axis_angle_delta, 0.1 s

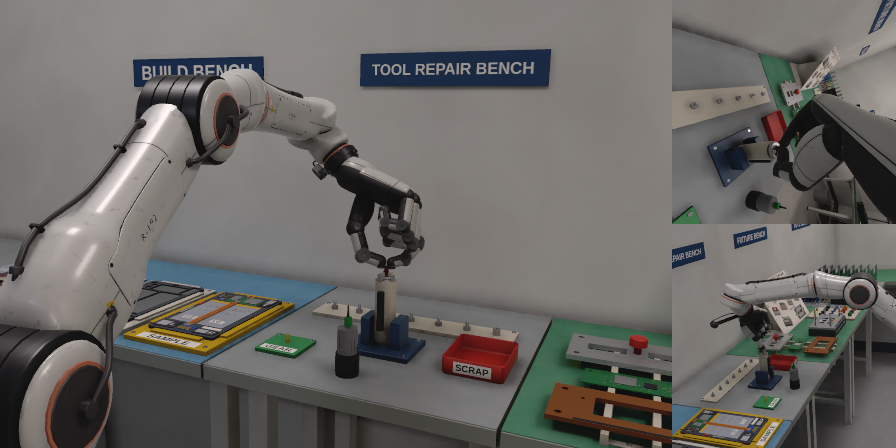R 730 -108 145, -37 -16 -92, 40 -92 1, 0, tips 24 52 155, 27 74 157, 9 61 97, -14 57 86, -30 57 78. Camera -304 -425 422, 91 37 -18, 37 -93 1

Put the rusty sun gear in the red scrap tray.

position: 0.0 0.0 1.0; rotation: -0.01 -0.94 0.34 0.1; thumb: 0.1 0.4 -0.1; index: 0.1 -0.4 -0.2; middle: 0.0 0.0 -0.3; ring: 0.0 0.1 -0.3; little: 0.0 0.1 -0.2
